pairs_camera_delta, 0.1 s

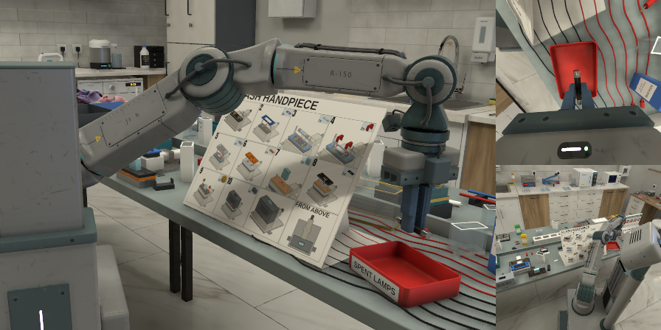R 260 92 784, -3 96 26, 92 -7 38, 11. Base. Camera 384, 2 -97 -25

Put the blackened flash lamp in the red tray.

position x=-1 y=+24 z=+7 rotation rx=-0.1 ry=+0.1 rz=-0.2 grip=-3 | base forward=+0 left=+0 turn_left=+0.0
